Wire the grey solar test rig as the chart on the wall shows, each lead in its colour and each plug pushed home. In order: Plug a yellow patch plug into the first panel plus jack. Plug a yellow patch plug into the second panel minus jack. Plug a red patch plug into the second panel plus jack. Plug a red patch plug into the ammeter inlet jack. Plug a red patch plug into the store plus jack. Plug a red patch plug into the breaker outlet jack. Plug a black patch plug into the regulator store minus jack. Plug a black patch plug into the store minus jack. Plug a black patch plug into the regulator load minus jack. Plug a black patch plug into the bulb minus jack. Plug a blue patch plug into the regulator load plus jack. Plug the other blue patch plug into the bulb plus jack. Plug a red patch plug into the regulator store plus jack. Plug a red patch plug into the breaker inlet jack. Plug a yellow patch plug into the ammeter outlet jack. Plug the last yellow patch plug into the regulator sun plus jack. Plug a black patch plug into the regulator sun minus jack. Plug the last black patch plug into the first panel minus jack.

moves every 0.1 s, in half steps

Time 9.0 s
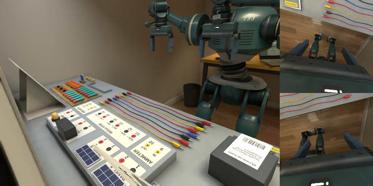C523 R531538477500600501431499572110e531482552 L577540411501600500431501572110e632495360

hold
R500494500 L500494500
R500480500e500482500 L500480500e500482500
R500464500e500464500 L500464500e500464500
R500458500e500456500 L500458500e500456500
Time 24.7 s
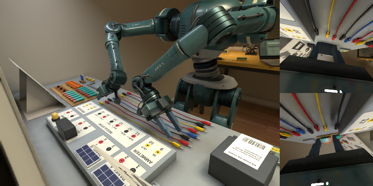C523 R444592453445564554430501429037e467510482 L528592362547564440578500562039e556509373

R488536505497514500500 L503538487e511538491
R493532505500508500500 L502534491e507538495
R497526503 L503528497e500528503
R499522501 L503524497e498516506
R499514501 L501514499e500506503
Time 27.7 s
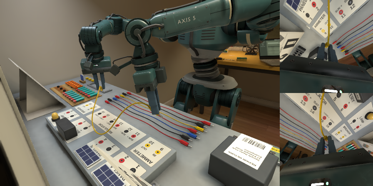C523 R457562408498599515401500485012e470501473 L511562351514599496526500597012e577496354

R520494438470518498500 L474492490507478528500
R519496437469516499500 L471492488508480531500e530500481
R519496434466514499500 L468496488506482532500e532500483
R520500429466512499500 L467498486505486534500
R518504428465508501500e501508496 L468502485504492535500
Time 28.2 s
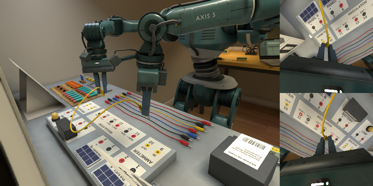C523 R463560390500599486400500500012e471503472 L502560348485599502508500600012e585496349

R518506425462504501500 L466504484502494537500
R518508428462502501500 L466508484502498537500
R517514430462500501500 L464510484502500537500
R517520427462500501500 L465518482502500537500
R520526424462500501500 L465526482502500537500
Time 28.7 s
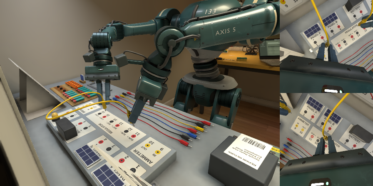C523 R467563371499588453400500503012e471510471 L493563343453588503506500600012e594504345

R519542421466498502500 L463542481502500534500
R519556421472498502500e526548462 L463556481502500528500e496548502
R515566438483500501500e530544460 L472566483501500517500
R510568461493500499500e529540464 L482568490
R506558481 L491558495
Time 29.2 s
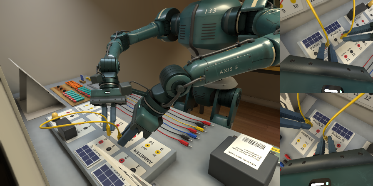C523 R472578353499576435400500503012e478522462 L485578339436576504506500600012e593517346

R501542493 L496542499
R500522500 L500522500
R500508500
hold
hold
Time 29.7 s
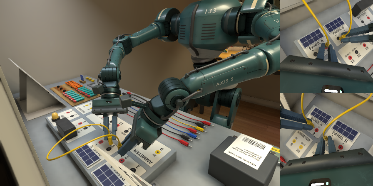C523 R472584352498576435400500503012e480525460 L485584339436576504506500600012e591520347

hold
hold
hold
hold
hold
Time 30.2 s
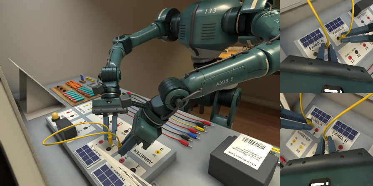C523 R472584352498576436400500503012e480525460 L485584339436577504506500600012e591520347

hold
hold
hold
hold
R493502502501500501500 L499506504499500501500
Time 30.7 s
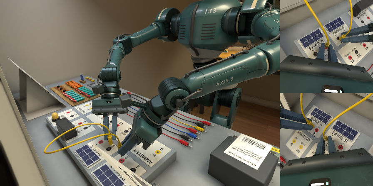C523 R472584352498576436400500503012e480525460 L485584339436577504506500600012e591520347

R487502502 L498514506500500503500
R489504501501500501500 L499520504500500503500
R493506499 L499518501
R499514499 L499520501
R500520500 L499522501
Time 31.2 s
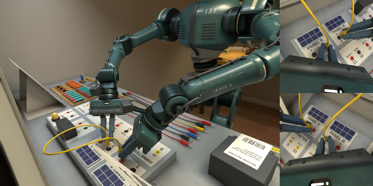C523 R470586352498577436400499503012e481526459 L484589340434575504506500600012e591523348

R500514500 L500516500
hold
R500506500
hold
hold
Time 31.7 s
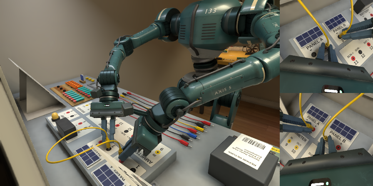C523 R470587352497577436400499503012e481527459 L484590340434575504506500600012e591524348

L500506500
R500508500 L500510500
R500514500 L500516500
R500520500 L500524500
R500526500 L500528500
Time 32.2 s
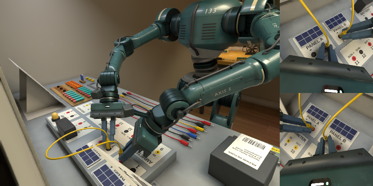C523 R470588352497577436400499503012e482528459 L484591340434575504506500600012e591525349

R500532500 L500534500
R500536500 L500540500
R500534500 L500540500
L500536500
hold
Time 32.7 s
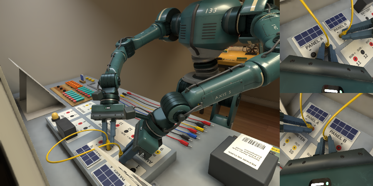C523 R470590352497575434400499503012e482530459 L484592340432573503506501600012e591527349

hold
hold
R500518500 L500518500
R500504500507500498511 L500504500501500493511
R500500500506500500500 L500502500
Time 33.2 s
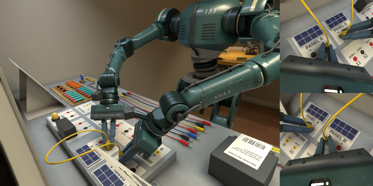C523 R469590352498577436400500503017e482529459 L484592340434575504506500600016e591526349

hold
L501498501
R499494504 L503494500e503486497
R498472520 L516470500
R498444538e459458546 L531442501
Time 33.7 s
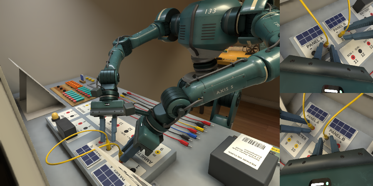C523 R469585355497577436400499503023e480527461 L486588340434575504506500600023e592523348

R496428558504498501500 L544428504500502497500
R494428573511496499500 L549426511499504492500
R488438583520492499500 L551436515499508480500
R487448587527488500517 L551448518497512470517
R488460583533484499500 L545460519495516466500e497452497
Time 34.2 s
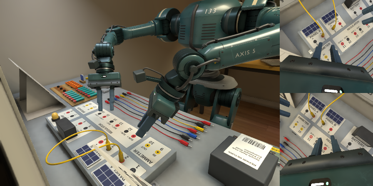C523 R467568376501586449400499496033e469514477 L500570343448585506513501599032e602510343

R490470574536484502500e494478510 L539470516495518466500e483458504
R488478567536482502500e496464507 L534478516495518466500
R487486569536482502500 L534484516492518466500
R486484567534482504500 L534486516491518465500
R488488567534482506500 L532488518490518467500
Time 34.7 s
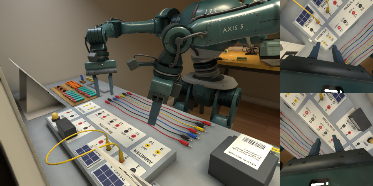C523 R464563394504598479402499479040e468505480 L509565348478597506529501596040e597501344

R486492567533482508500 L531492517488518468500e468470515
R487496566533482508500 L531494517488518468500
R488498567532482509500 L529496518488518468500
R488500567532482512500 L529500518487518470500
R486502567532482512500e500480506 L531502517484518470500
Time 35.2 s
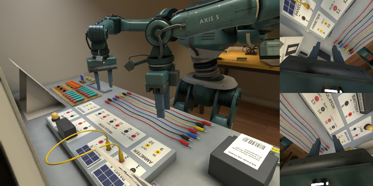C523 R461562413495599509408499462040e468501481 L518564352508600496546500589040e588495348

R485504565532484512500 L529506518484516470500
R487506563531484514500 L528508517483516471500
R487510563529482515500 L526510515481518473500
R487512560529482515500 L525512517481518473500
R488514559529482515500 L525514517481518473500
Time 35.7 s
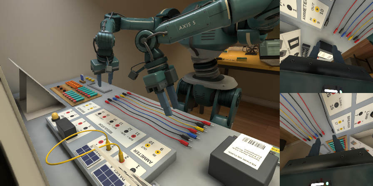C523 R457565430478591534415500447040e467498483 L525566357531592476560500580040e579493354

R488518556528482517500 L524518516479518473500e462494528
R488520553527482518500 L522520514477518474500
R489524552525482520500 L521524516476516476500
R489530552525482520500 L522530514477516477500
R488540556525482523500 L524540516477518477500
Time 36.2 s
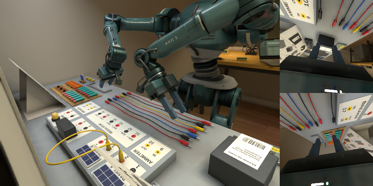C523 R453572445455574549426500433040e467499484 L531573361545575452573501569040e568495361

R486552557522484520500 L524552516476518479500
R489564549516488515500e499526499 L519564514482512484500
R492568536509492508500 L512568511491506492500
R498560520 L507558504497502497500
R499544510 L504544501
